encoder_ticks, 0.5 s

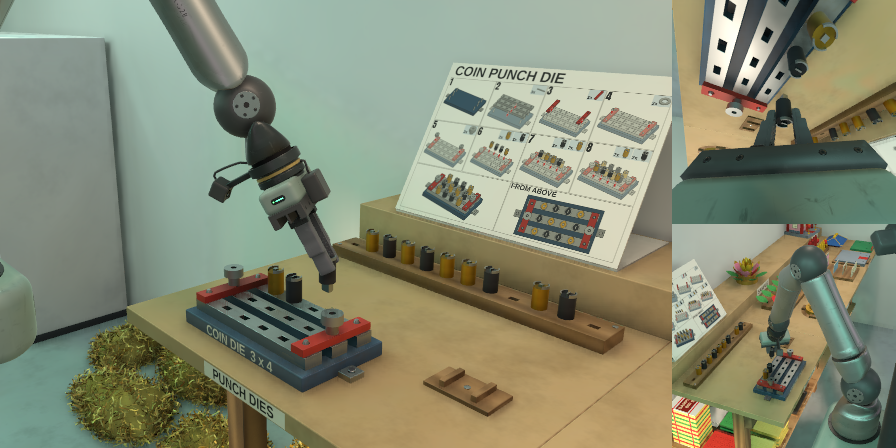R joints 5 25 -28 129 3 3 22, 438 -274 106, 29 -37 -88, 80 61 0, 22. Torso joints 474. Base. Camera -116 -861 405, 67 69 -29, 72 -69 1
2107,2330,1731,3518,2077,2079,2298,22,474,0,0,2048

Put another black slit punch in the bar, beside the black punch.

2100,2347,1736,3556,2084,2029,2307,0,474,0,0,2048
